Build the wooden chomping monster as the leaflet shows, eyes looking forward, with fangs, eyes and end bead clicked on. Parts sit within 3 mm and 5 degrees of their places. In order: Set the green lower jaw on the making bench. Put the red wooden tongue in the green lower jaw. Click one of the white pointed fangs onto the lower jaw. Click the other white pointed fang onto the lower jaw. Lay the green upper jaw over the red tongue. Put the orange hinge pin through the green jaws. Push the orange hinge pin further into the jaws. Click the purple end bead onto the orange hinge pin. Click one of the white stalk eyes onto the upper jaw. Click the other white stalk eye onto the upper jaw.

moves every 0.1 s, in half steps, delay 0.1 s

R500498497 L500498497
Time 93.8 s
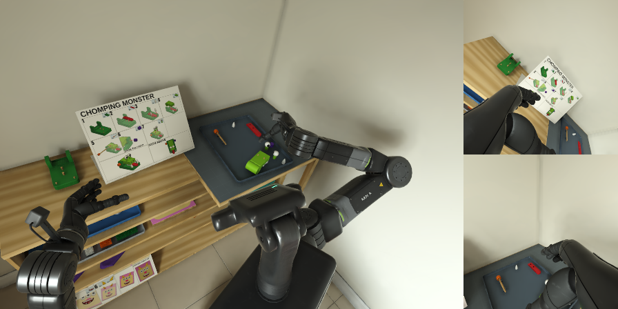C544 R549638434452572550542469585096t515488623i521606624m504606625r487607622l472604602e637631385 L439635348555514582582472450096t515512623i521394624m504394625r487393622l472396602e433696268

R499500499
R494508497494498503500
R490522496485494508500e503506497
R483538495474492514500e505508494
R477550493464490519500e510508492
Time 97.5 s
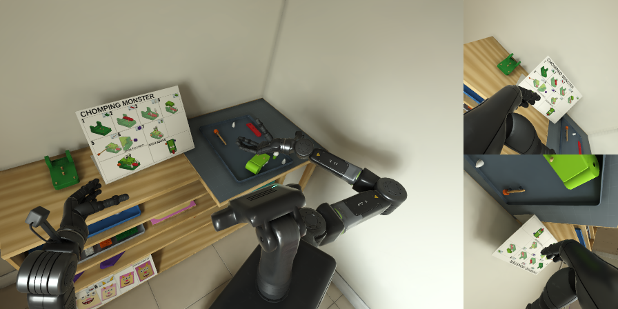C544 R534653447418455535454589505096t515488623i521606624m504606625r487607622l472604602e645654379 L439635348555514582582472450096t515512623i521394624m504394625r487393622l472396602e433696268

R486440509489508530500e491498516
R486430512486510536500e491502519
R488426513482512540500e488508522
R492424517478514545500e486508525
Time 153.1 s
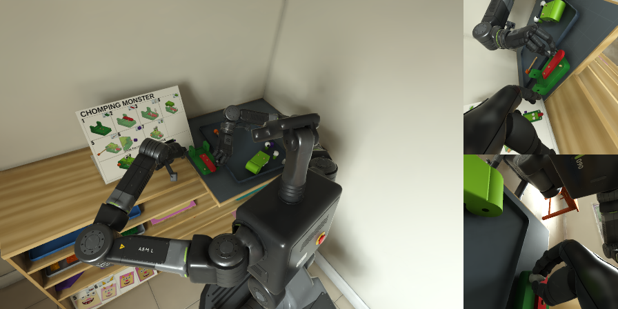C544 R507705450460591489525499403006t514534624i523557625m506555625r490543556l478542551e593668478 L459690429467588533430500429096t515512623i524394624m506394625r490460566l479461560e436665326

Rt500499499i500502499m500501499
Rt500498500i500502500m500502499
Rt500498500i500503500m500503500
Rt500497500m500503500
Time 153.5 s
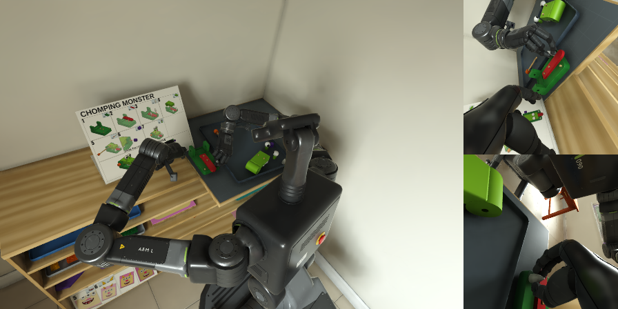C544 R507704450460591489525499403011t514532624i524560625m506557625r490543556l478542551e593668478 L459690429467588533430500429096t515512623i524394624m506394625r490460566l479461560e436665326

Rt500499500m500503500r500500501
Rt501500500i500501500m500505500r500500503l501498503
Ri500502500m500504500r500499504l501498506
Rr500497506
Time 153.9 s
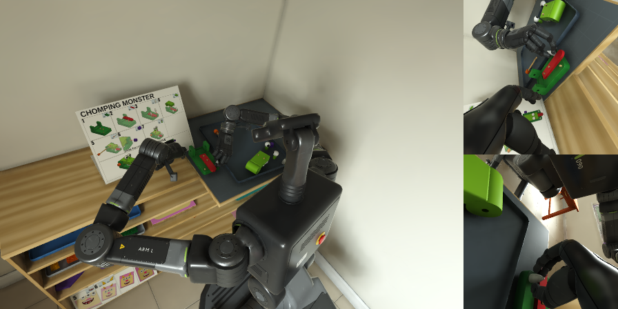C544 R507704450460591489525499403016t514530624i524562625m506562625r490543558l479540553e593667478 L459690429467588533430500429096t515512623i524394624m506394625r490460566l479461560e436665326

Rr500498505l500499502
Rr500500503l500500502
Rr500500502
Rr500500502l500500502
R501494499t500497500i500503500m500503500l500500502
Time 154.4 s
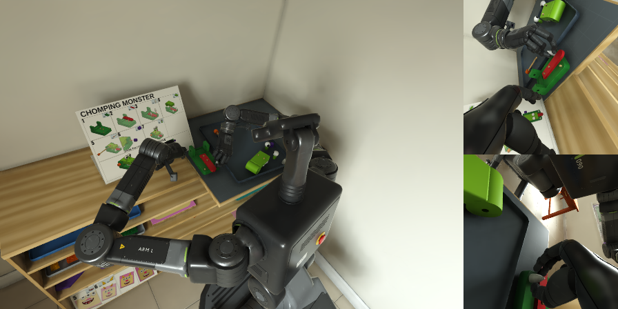C544 R507704450460591489524499403017t515531624i524563625m506563625r490541564l479539558e593668478 L459690429467588533430500429096t515512623i524394624m506394625r490460566l479461560e436665326

R504476498
R511456499501506499500m500502500r500500501
R537446504500520494500
R566450508501538490500
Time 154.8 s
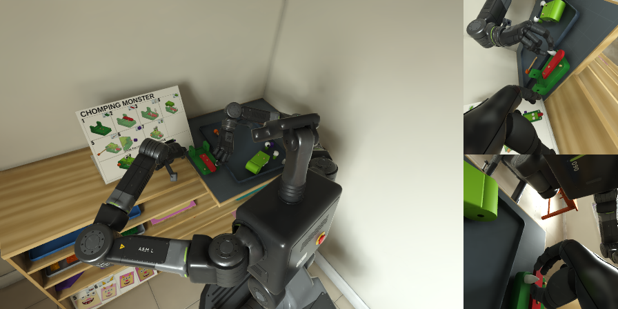C544 R509700450461591490522499403023t514528624i524566625m506566625r490541566l478539559e593666478 L459690429467588533430500429096t515512623i524394624m506394625r490460566l479461560e436665326

R597464515499554486500e620470490
R616476519499566483500e646468476
R626484519496572480500e655470460
R627484521493574480500e654472443
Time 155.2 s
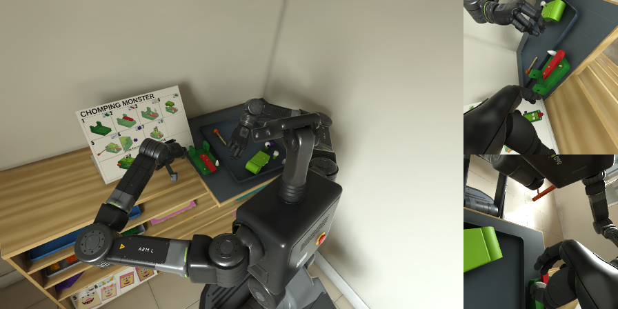C544 R527694454468595503486499401023t514528624i524566625m506566625r490541566l478539559e614661477 L459690429467588533430500429096t515512623i524394624m506394625r490460566l479461560e436665326

R626484522492574482500
R626484522489574482500
R624484524488574484500
R626484525487576485500
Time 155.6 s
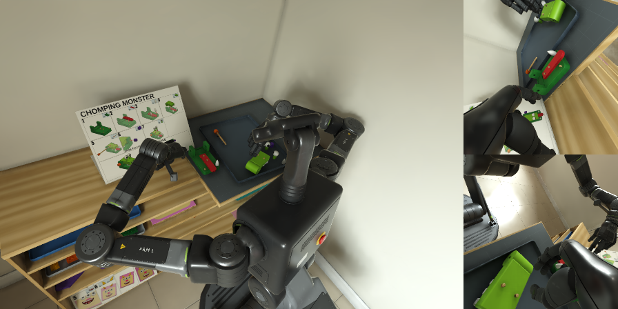C544 R549691458481598510446498416023t514528624i524566625m506566625r490541566l478539559e643655464 L459690429467588533430500429096t515512623i524394624m506394625r490460566l479461560e436665326

R626484525487574485500
R624486524485572487500
R614490523485566489500e570484388 L500498497
R597500518485556492500
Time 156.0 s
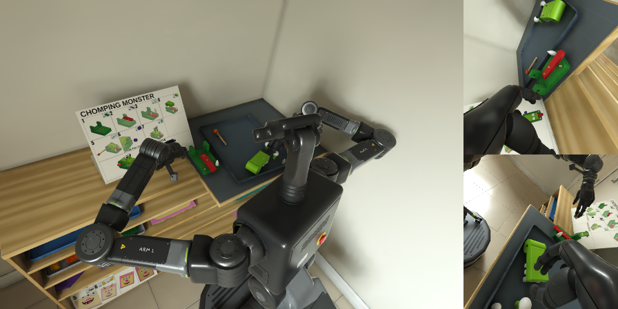C544 R576689464496600505410499457023t514528624i524566625m506566625r490541566l478539559e664651443 L459690429467588533430500429096t515512623i524394624m506394625r490460566l479461560e436665326

R563518511491538495500
R533532506496520496500
R510528501
R500512500
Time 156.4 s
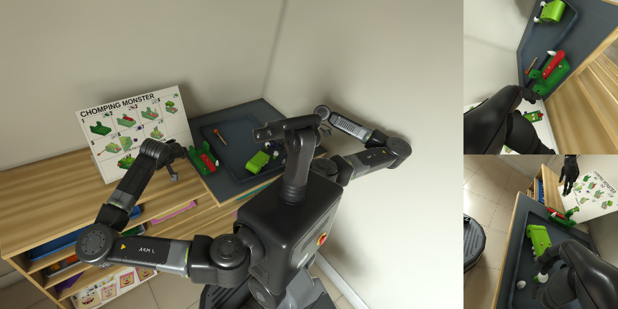C544 R587693467500600500402500479023t514528624i524566625m506566625r490541566l478539559e671649429 L460689429467588533430500429096t515512623i524394624m506394625r490460566l479461560e436666326

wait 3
R500498497
hold
R498498496
hold
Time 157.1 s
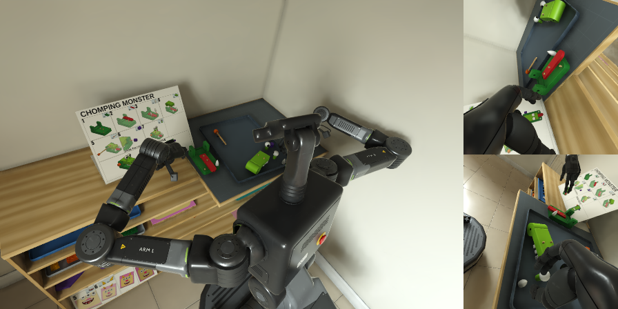C544 R587694467500600500402500479023t514528624i524566625m506566625r490541566l478539559e671648428 L460690429467588533430500429096t515512623i524394624m506394625r490460566l479461560e436665326

hold
hold
R499522499
R499546499
R499560499
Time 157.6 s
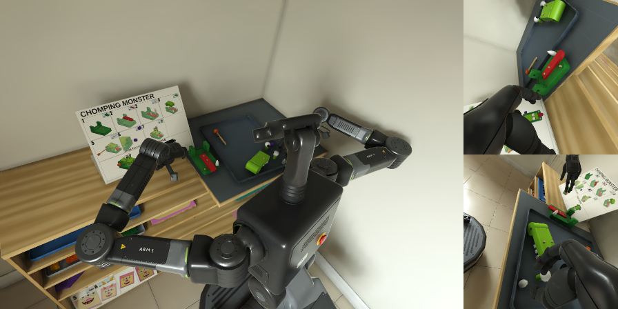C544 R587696467500600500402500479023t514528624i524566625m506566625r490541566l478539559e671648428 L460689429467588533430500429096t515512623i524394624m506394625r490460566l479461560e436665326

R499554499
R500542497
R500528497
R500514497
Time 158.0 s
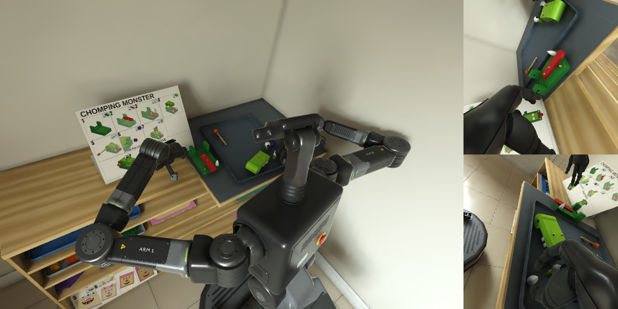C544 R587706467500600500402500479023t514528624i524566625m506566625r490541566l478539559e671648429 L460690429467588533430500429096t515512623i524394624m506394625r490460566l479461560e436665326

hold
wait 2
Rt501501500i500498500m500498500
Rt501503500i500496500m500495500
hold
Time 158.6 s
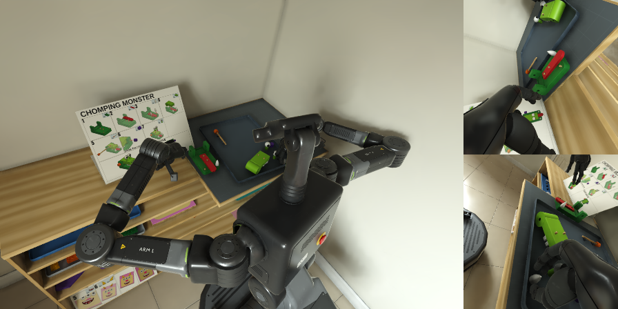C544 R587708467500600500402500479023t514528624i524566625m506566625r490541566l478539559e671648429 L460690429467588533430500429096t515512623i524394624m506394625r490460566l479461560e436665326

Rt500503501i500496500m500495500
Rt500502501i500496500m500495500
Rt500503500i500496500m500495500
Rt500505500i500496500m500495500
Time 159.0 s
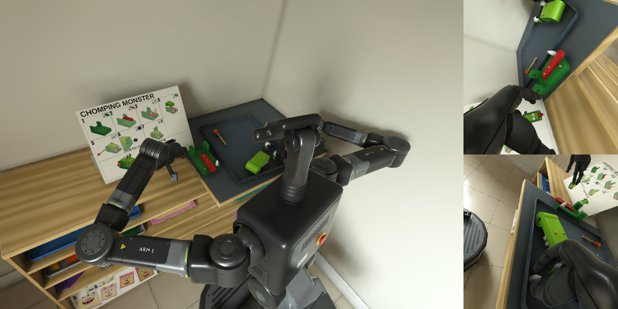C544 R587708467500600500402500479014t515531625i524561625m506559625r490541566l478539559e671648429 L460690429467588533430500429096t515512623i524394624m506394625r490460566l479461560e436665326

Rt500505500i500496500m500495500
Rt500504500i500496500m500495500
Rt500499500i500495500m500500499
Rt500503499i500499500m500498499
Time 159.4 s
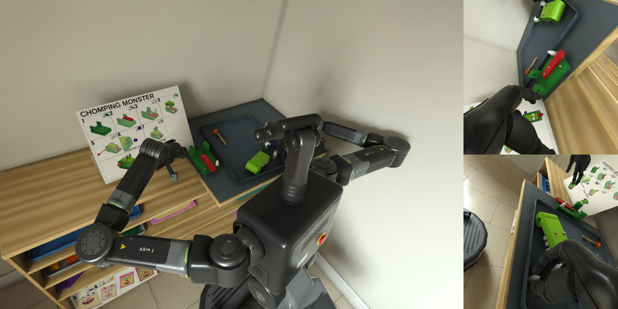C544 R587707467500600500402500479006t515534625i524556625m506555626r490541566l478539559e671648429 L460690429467588533430500429096t515512623i524394624m506394625r490460566l479461560e436665326

Rt500508498i499499499m500497498r500500499l501500499
Rt500510498m500496499r500500497l501500497
Ri499498499
Rr500500497
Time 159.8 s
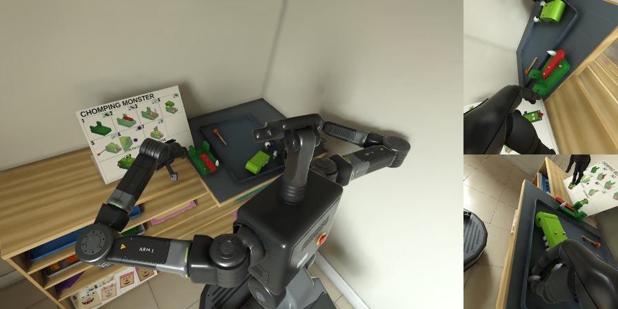C544 R587707467500600500402500479005t515535625i524556625m506555626r490541565l479539559e671648429 L460690429467588533430500429096t515512623i524394624m506394625r490460566l479461560e436665326

Ri500496499m499494498r500500497l500500498
Rt500509497m499494497l500500498
Rr500500497l500500498
R497486497500498500500i499497499r500500497l501501498 L492498488
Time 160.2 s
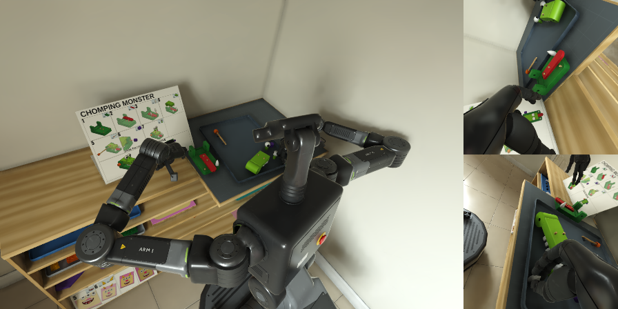C544 R587707467500600500402500479004t515536625i524555625m506555626r490540561l479539555e671648429 L460690429467588533430500429096t515512623i524394624m506394625r490460566l479461560e436665326

R494462497l501501498 L479498467
R477440493500490500500m500495498r500501498l500501498 L463498439
R450428484500478500500t500506499m500496499 L449498416
R418428474500464500500r499502499 L448498415
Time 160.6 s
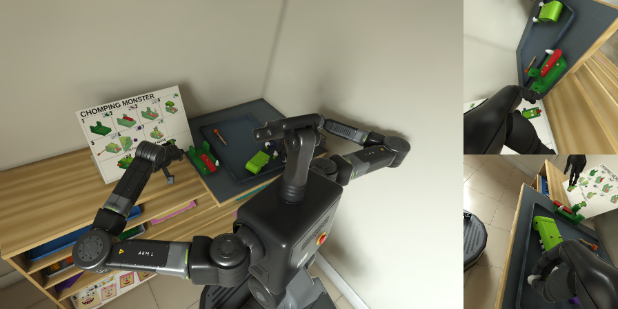C544 R586702467500600500403500477002t515537624i524556625m506553625r490541558l479540553e670648430 L456689424467588533430500429096t515512623i524394624m506394625r490460566l479461560e436666320

R392434470500454500500t500506498 L454498429
R378444468500448500500 L471500455
R369456465500442500500m500497498r500500501l500500501 L485498478
R365468464500440500500e354526634
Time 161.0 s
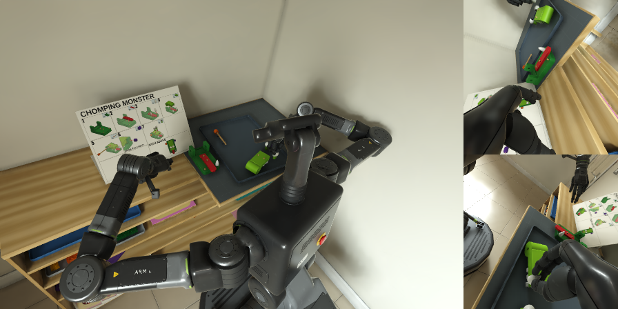C544 R568689461500600501413500451002t515537625i524556625m506553626r490542557l479541552e658652450 L448689410467588533430500429096t515512623i524394624m506394625r490460566l479461560e437666305

R364482463500440500500
R362490461500440500500t500507498i499496498 L500498497
R364498460500440500500t500508498i499495498m500496498r500500499l500500499
R364502460501440501500l500501499
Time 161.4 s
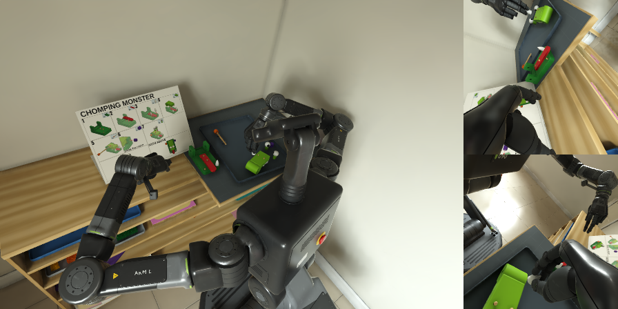C544 R542685454500600500439500421002t515537624i524555625m506553625r490542558l478541553e628656472 L448689410467588533430500429096t515512623i524394624m506394625r490460566l479461560e437665304

R364506460501440501500t501509497r500501498l500501498e310506530
R364512460501440501500e314502509
R366518460501440501500e315502489
R379528463501446501500e335508474
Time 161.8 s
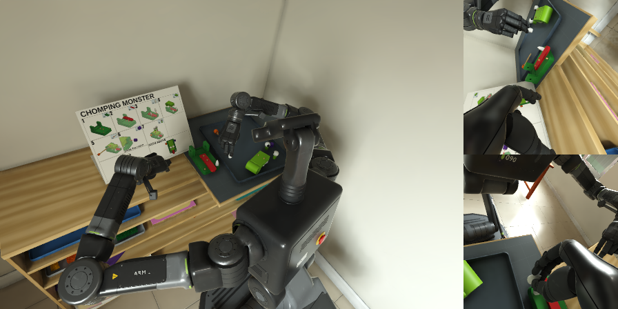C544 R516687447500600501474501403002t515537624i524555625m506553625r490543557l478542551e592658479 L447689409467588533430500429096t515512623i524394624m506394625r490460566l479461560e437665304

R398536469501454501500e364510465
R430542479501468501500
R463550488501482501500
R490542496
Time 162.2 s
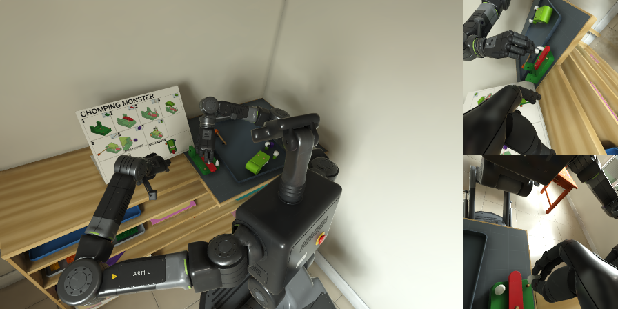C544 R496693441500600501505501400002t516537624i524555625m506553625r490543556l478542551e565660473 L447689409467588533430500429096t515512623i524394624m506394625r490460566l479461560e437665304

R500522500t500505499i499496499m500497499
R503504500500500503500r500500501l501500501
hold
Rt500506498r500499501l501499502
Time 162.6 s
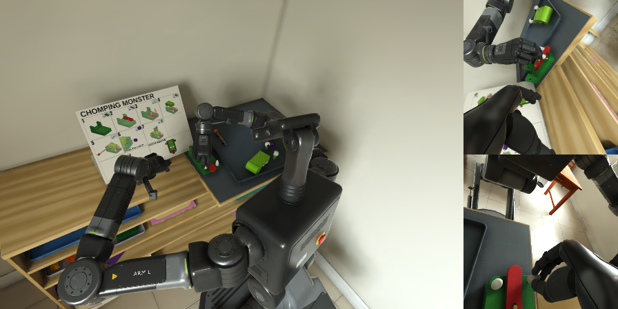C544 R494699440500600501508501400002t515537624i524555625m506553626r490543556l478542551e563662472 L447689409467588533430500429096t515512623i524394624m506394625r490460566l479461560e437665304

hold
hold
R504498501 L504498501
R506498503 L503498503
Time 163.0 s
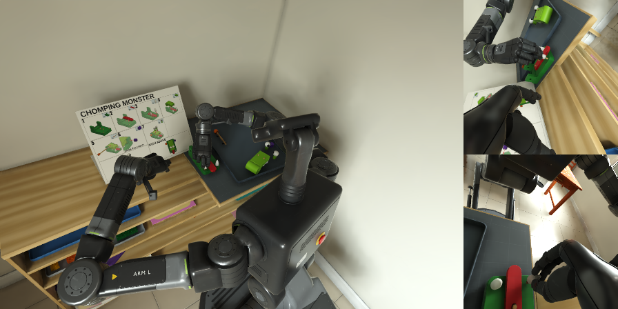C544 R494699440499600501508501400002t515537624i524555625m506553626r490542558l479541553e563662472 L447689409467588533430500429096t515512623i524394624m506394625r490460566l479461560e437665304

hold
hold
hold
R503500503492500509500
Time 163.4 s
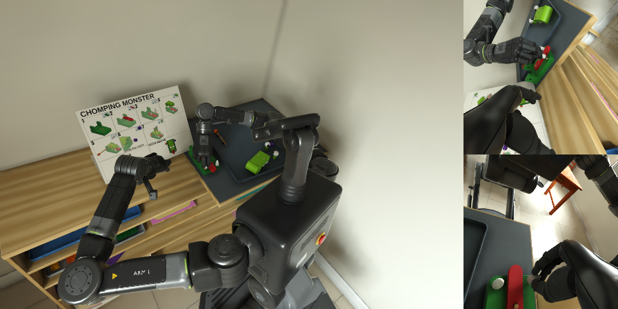C544 R494699441499600501508501400002t515537624i524555625m506553626r490542558l479541553e564663472 L447689410467588533430500429096t515512623i524394624m506394625r490460566l479461560e437665304

R503502506485500516500
R503504506485500516500
R503504503
R501506501
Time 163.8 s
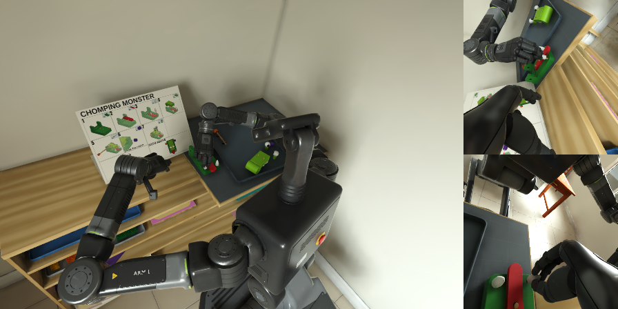C544 R494700441492599494508495400002t515537624i524555625m506553626r490542558l479541553e567666473 L447689410467588533430500429096t515512623i524394624m506394625r490460566l479461560e437665304

R501510499
R501512499
hold
R503502500
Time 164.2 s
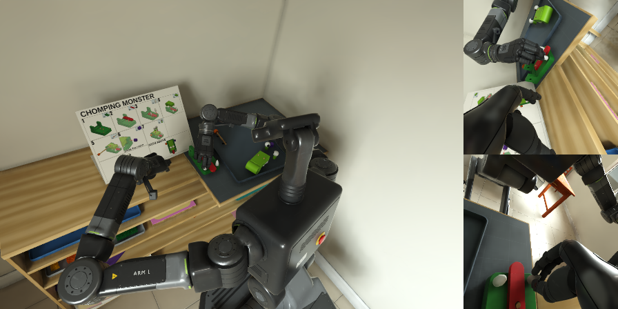C544 R494702441491599493508494401002t515537624i524555625m506553626r490542558l479541553e568667473 L447689409467588533430500429096t515512623i524394624m506394625r490460566l479461560e437665304

hold
hold
R503500500t501510497i498493498m500496498r500500501
R503502500t501515494i497491496m500493496r500501500
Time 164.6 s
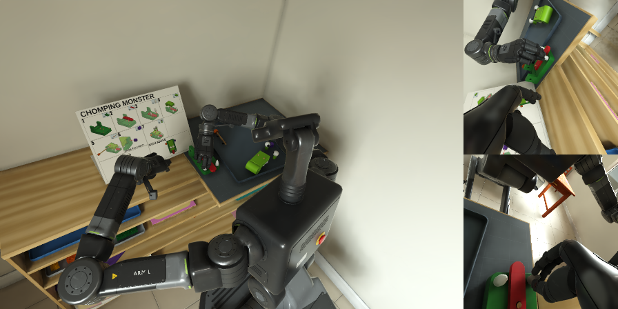C544 R494702441491599493508494401002t515537624i524555625m506553626r490542558l479541553e568667473 L447689410467588533430500429096t515512623i524394624m506394625r490460566l479461560e437665304

R503508500t501516494r500501499l500501499
R503512500t501517494i498490496m499492496r500501498
R503516500t502519493i498489496m499491496l500501498
R501520501t502521492i498488495m499490495
